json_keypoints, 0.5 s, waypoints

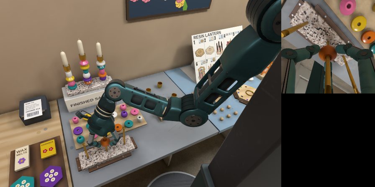R 121 409 102, 0 0 -100, 59 -80 1, 38, tips 0 -28 152, 23 13 152, -24 14 152. Base. Camera -283 315 730, 73 -7 -68, -7 -100 3
{"arm": {"points": [121.1, 410.1, 221.8, 104.1, 432.9, 101.7, 138.6, 386.1, 102.0], "thumb": [0.0, -28.0, 151.9], "index": [23.1, 13.3, 152.1], "middle": [-23.8, 13.7, 152.0]}, "base": [0.0, 0.0, 0.000]}

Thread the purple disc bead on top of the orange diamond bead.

{"arm": {"points": [140.3, 434.1, 311.3, 119.6, 464.0, 190.9, 161.6, 402.1, 191.6], "thumb": [0.0, -35.9, 151.9], "index": [31.3, 17.4, 152.1], "middle": [-30.9, 17.8, 152.0]}}
